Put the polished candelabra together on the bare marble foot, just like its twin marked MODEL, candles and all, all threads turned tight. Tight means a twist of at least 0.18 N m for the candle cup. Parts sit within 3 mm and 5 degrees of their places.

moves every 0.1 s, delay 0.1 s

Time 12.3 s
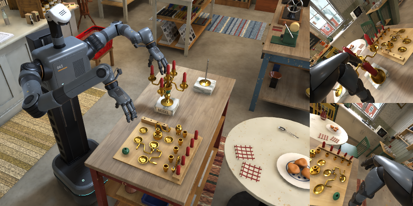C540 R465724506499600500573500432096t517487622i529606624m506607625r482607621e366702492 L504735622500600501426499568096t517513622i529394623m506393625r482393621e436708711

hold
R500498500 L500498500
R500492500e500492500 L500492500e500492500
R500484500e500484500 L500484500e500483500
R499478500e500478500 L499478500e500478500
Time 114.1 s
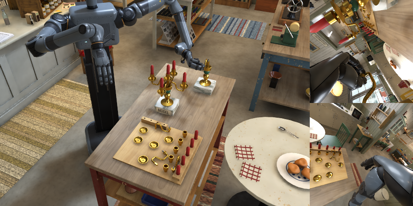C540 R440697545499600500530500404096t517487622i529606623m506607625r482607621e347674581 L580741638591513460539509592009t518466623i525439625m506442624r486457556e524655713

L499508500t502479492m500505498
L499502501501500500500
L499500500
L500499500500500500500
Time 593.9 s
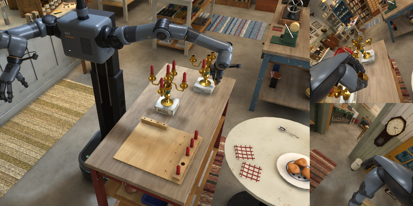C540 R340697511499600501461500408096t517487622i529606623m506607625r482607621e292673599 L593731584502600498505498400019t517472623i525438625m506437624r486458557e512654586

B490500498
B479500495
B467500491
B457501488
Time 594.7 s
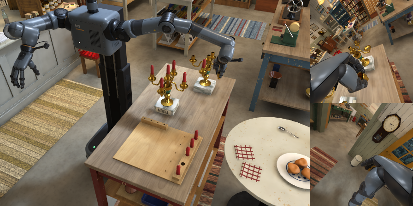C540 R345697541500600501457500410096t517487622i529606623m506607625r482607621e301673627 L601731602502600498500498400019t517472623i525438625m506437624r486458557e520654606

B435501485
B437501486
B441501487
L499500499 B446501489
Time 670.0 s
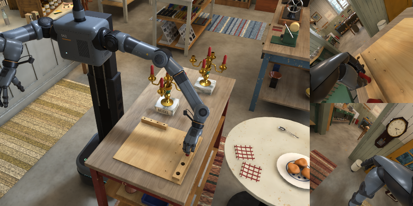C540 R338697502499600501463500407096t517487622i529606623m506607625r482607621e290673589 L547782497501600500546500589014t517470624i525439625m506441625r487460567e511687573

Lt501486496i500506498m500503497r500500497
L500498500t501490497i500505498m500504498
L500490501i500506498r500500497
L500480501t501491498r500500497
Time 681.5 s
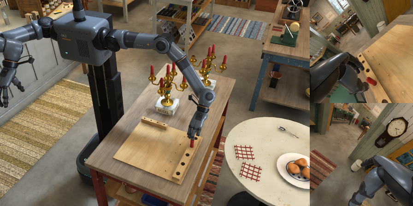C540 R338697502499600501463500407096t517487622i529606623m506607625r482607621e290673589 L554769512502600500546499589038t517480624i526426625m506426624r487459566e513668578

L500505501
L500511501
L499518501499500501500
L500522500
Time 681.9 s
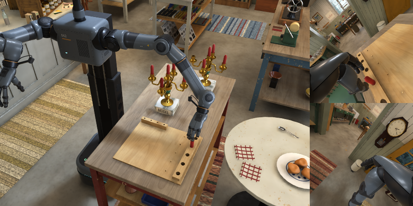C540 R338697502499600501463500407096t517487622i529606623m506607625r482607621e290673589 L554772513502600500546500589038t517480624i526426625m506426624r487459566e513670578

L500522500
L500518500
L499512500
L499508500
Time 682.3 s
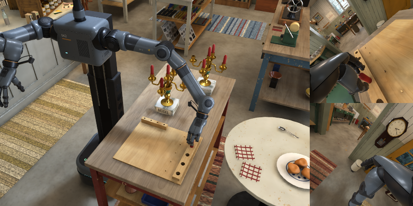C540 R338697502499600501463500407096t517487622i529606623m506607625r482607621e290673589 L554781513501600499546500589038t517480624i526426625m506426624r487459566e514679578

L500504500
hold
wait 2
Lt500494500i499506500m500505500
hold
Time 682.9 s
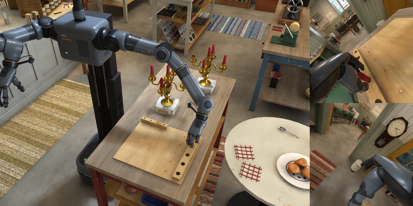C540 R338697502499600501463500407096t517487622i529606623m506607625r482607621e290673589 L554782513501600499546500589038t517480624i526426625m506426624r487459566e514682578

L500500501500501500500t500494500i499506500
Lt500495500i499506500m500505500
Lt500495500i499506500
Lt500496500i499506500m500505501
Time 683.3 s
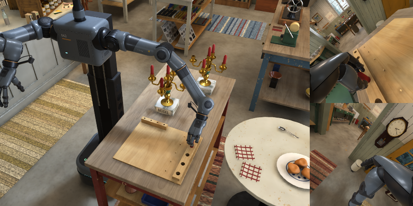C540 R338697502499600501463500407096t517487622i529606623m506607625r482607621e290673589 L554782513501600499547500589025t517474624i525433625m506431624r487459566e514682578

Lt500495499i499506499m500505500
Lt500495500i499506500m500505500
Lt500495500i499506500m500506500
Lt500501500i500500499m500503500
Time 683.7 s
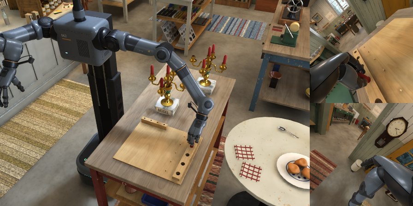C540 R338697502499600501463500407096t517487622i529606623m506607625r482607621e290673589 L554782513501600499547500589014t517469624i525440625m506437625r487459566e514682578

Lt500495498i500502498m500502498
L500500500t501489496i500504498m500503497r500500497
Lt501489497m500503498
Lt501491498r500500497
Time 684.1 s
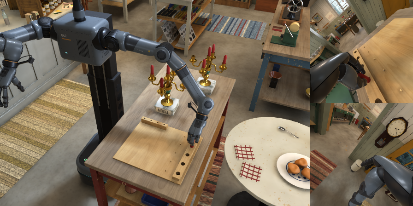C540 R338697502499600501463500407096t517487622i529606623m506607625r482607621e290673589 L554782513501600499546500589012t517468623i525441624m506438624r487459566e514682578

L500494500t501492498r500500497
L500485499r500500497
L501475500500499500500
L501465503r500500497
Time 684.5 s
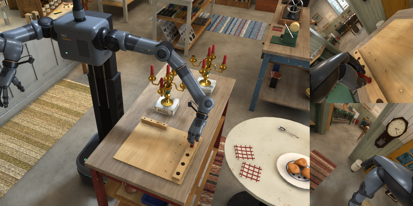C540 R338697502499600501463500407096t517487622i529606623m506607625r482607621e290673589 L554779513501600499546500589012t517468623i525441625m506438624r487459562e514679578

L502456510500497500500
L503451519500494501500
L506452530501490503500t501491497i500505498m500505498r500499498
L509456540501487505500t501490497i500506498m500506498
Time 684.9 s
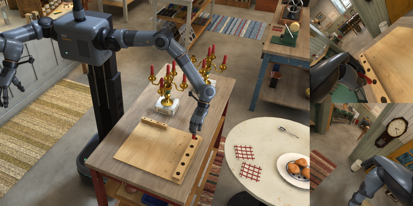C540 R338697502499600501463500407096t517487622i529606623m506607625r482607621e290673589 L555762517501600499542501591012t517468623i525441625m506438624r487459559e511660578

L512463547501486508500t501489497
L514470552502484511500r500499499
L515475554503483513500
L516478556504483514500r500499499
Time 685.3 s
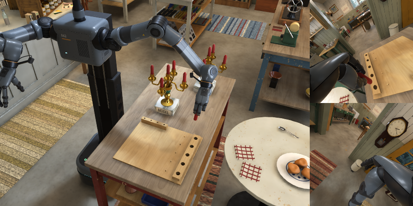C540 R338697502499600501463500407096t517487622i529606623m506607625r482607621e290673589 L560745536491600500522502598011t517467623i525441624m506439624r487458557e505646577

L515479557505484514500
L514480557505484514500
L513481558506484512500
L512481558507484510500
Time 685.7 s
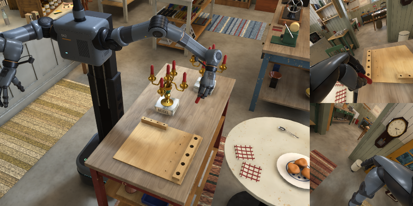C540 R338697502499600501463500407096t517487622i529606623m506607625r482607621e290673589 L566735560471596501497498600011t517467623i525441624m506439624r486457556e507647579

L510480558507484508500
L508480558507484505500
L505479558507485502500
L502479558506485498500
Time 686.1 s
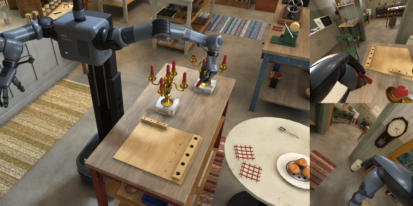C540 R338697502499600501463500407096t517487622i529606623m506607625r482607621e290673589 L571726586460592501473487595011t517467623i525441624m506439624r486457556e509650581

L500478557506485494500
L498478558506484492500
L496478558505484490500
L494479557504484488500
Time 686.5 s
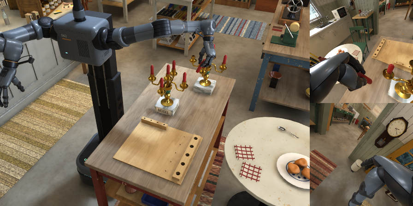C540 R338697502499600501463500407096t517487622i529606623m506607625r482607621e290673589 L572717611467594500450482585011t517467623i525441624m506439624r486457556e510651583

L494479557503484486500
L493479557502484486500
L493481558502484487500
L493485559501484489500
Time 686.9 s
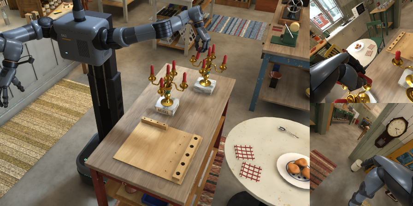C540 R338697502499600501463500407096t517487622i529606623m506607625r482607621e290673589 L571707637487599498428492569011t517467623i525441624m506439625r486457556e512653586

L493493558500484491500
L494505556500486494500
L495518546500489496500
L497529533500492498500
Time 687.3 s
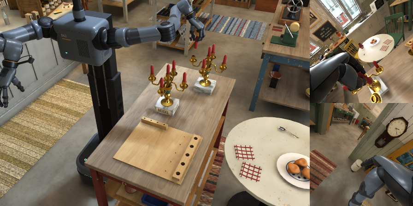C540 R338697502499600501463500407096t517487622i529606623m506607625r482607621e290673589 L569704662501600496414503550011t517467623i525441624m506439625r486457556e518663598

L499532519500495499500
L499530509500497500500
L499525503501498500500
L500518501t501493498i500504499m500504498
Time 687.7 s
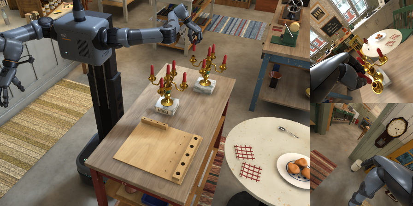C540 R338697502499600501463500407096t517487622i529606623m506607625r482607621e290673589 L569717672504600496410505543011t517467623i525441624m506439625r486457556e519670605

L500511500
hold
Lt501492498
hold
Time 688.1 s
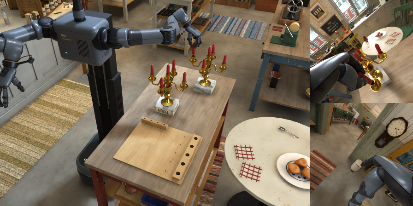C540 R338697502499600501463500407096t517487622i529606623m506607625r482607621e290673589 L569722673504600497409505542012t517468623i525441624m506439624r486457556e519671605

L500500500
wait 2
L499503500499500500500
L499507499498500499500
L500509499
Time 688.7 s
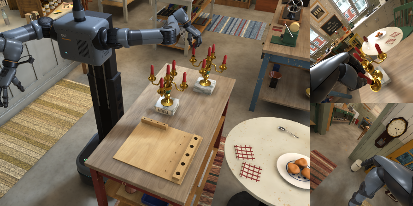C540 R338697502499600501463500407096t517487622i529606623m506607625r482607621e290673589 L569723673504600496409505542012t517468623i525441625m506439624r486457556e519671605

L500509500
L500509500
L500509500
L500509499
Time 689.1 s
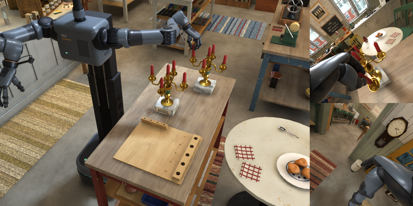C540 R338697502499600501463500407096t517487622i529606623m506607625r482607621e290673589 L569727672505600495409506542012t517468623i525441625m506439624r486457556e519672606

L500509499
L500507499
L499506499
hold
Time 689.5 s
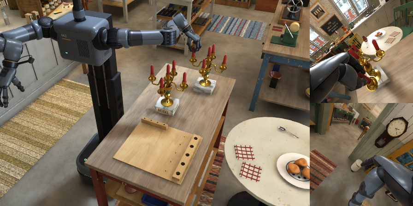C540 R338697502499600501463500407096t517487622i529606623m506607625r482607621e290673589 L569730672505600495409506542012t517468623i525441625m506439624r486457556e520673606

L500501499
hold
hold
L500500500t500494498i500503499m500503499
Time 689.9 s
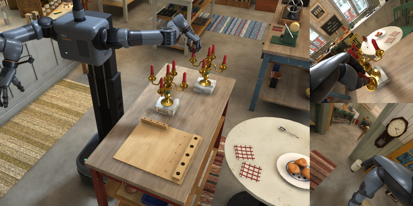C540 R338697502499600501463500407096t517487622i529606623m506607625r482607621e290673589 L568731672505600495409506542011t517468623i525441624m506439624r486457556e520673605

Lt500498500i500501500m500501500
L500499501t500501500i500499500m500499500
Lt500501500i500498500
Lt500502500i500498500m500498500
L500498500t500502500i500497500m500497500
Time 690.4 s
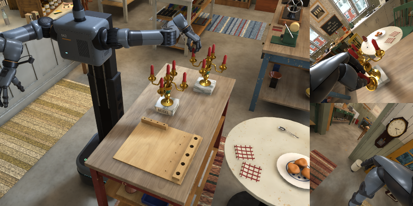C540 R338697502499600501463500407096t517487622i529606623m506607625r482607621e290673589 L568731672505600495409506542015t517470624i525440625m506437624r486457556e520673605

L500492500t500506500i501493500m500494500r500501502
L500484500t500510500i501488500m500489500r500501505e500499500
L499474500i501489500m500492500r500503506
L496467501500498500500m500495500r500502506
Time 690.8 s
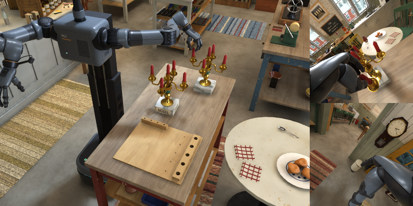C540 R338697502499600501463500407096t517487622i529606623m506607625r482607621e290673589 L569726672505600495409506542030t517477624i526431625m506429624r487458559e519673605

L483463504500493500500r500501505
L470465507501489501500r500500504
L459469510501485502500
L454474512501484502500
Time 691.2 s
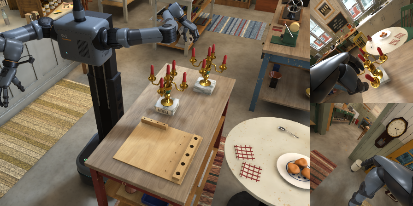C540 R338697502499600501463500407096t517487622i529606623m506607625r482607621e290673589 L560711674505600497405505530038t517480624i526426625m506426624r487460566e519667602

L455478512501484502500
L459483511501486503500
L465487509501488503500
L471490508500490502500
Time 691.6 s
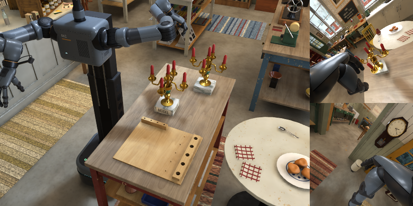C540 R338697502499600501463500407096t517487622i529606623m506607625r482607621e290673589 L540702680502600500400502508038t516480624i526426625m506426624r487460566e518662599

L476492507500494502500
L482494505500497501500
L490496503
Le501504502
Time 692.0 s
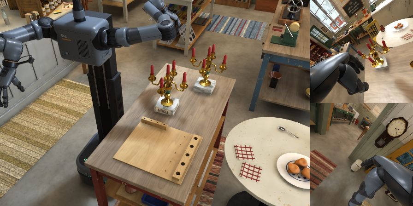C540 R338697502499600501463500407096t517487622i529606623m506607625r482607621e290673589 L531699683501600500400501499038t516480624i526426625m506426624r487460566e518661600

hold
hold
hold
hold
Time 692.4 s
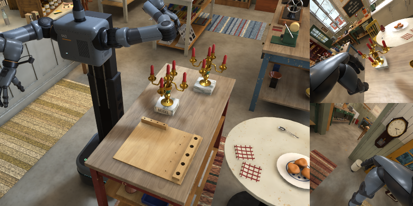C540 R338697502499600501463500407096t517487622i529606623m506607625r482607621e290673589 L531699683501600500400501499038t516480624i526426625m506426624r487460566e518662601

hold
hold
hold
hold
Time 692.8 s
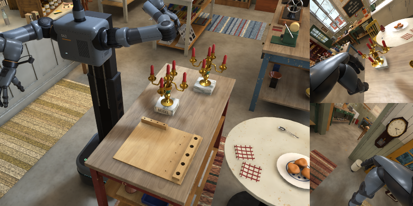C540 R338697502499600501463500407096t517487622i529606623m506607625r482607621e290673589 L531699683501600500400501499038t516480624i526426625m506426624r487460566e518662601

hold
hold
hold
hold
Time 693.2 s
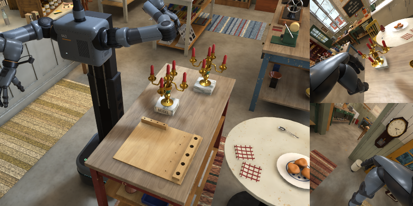C540 R338697502499600501463500407096t517487622i529606623m506607625r482607621e290673589 L531699683501600500400501499038t516480624i526426625m506426624r487460566e518662601

done
